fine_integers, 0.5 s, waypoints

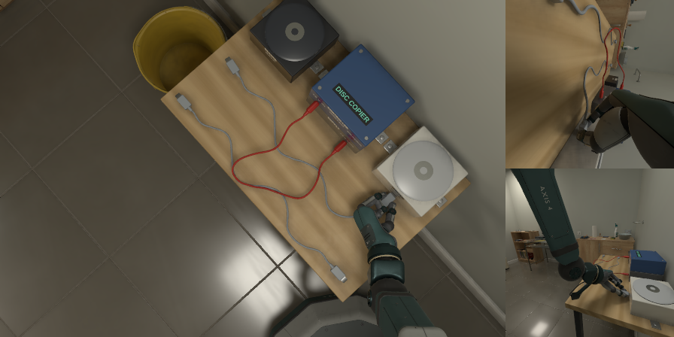R -79 -537 31, -66 -45 -60, 58 -81 -4, 3, tips 18 34 123, 16 60 126, 7 45 63. Base. Camera 217 -531 1373, -2 -9 -100, -98 18 1
-7913,-53738,3129,24810,8263,-12592,347,1811,3388,12341,1604,5989,12596,655,4480,6258,0,0,0

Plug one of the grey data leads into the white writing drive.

-8454,-53944,3126,24830,8176,-12611,0,1879,6012,11236,2144,2983,11151,652,4485,6253,12,0,7
